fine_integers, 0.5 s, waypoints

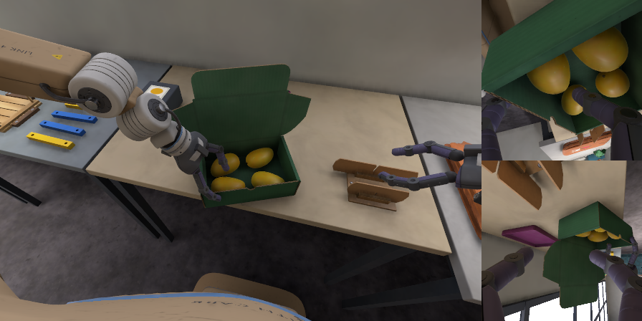R 421 -234 175, 37 69 -62, -88 47 0, 63, tips 0 -40 146, 0 40 147. L 377 127 79, 18 -48 -86, 98 -2 22, 63, tips 0 20 146, 0 -60 148. Base. Head 13 52. Camera 98 16 525, 59 14 -79, 22 -97 0
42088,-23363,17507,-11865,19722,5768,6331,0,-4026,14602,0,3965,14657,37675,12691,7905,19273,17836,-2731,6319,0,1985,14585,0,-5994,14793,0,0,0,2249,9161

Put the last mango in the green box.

42090,-23376,17499,-11872,19729,5762,6398,0,-4050,14604,0,4045,14624,41664,13860,7906,20110,17001,-2993,4844,0,1929,14580,0,-5453,14866,0,-8,3,2241,9161
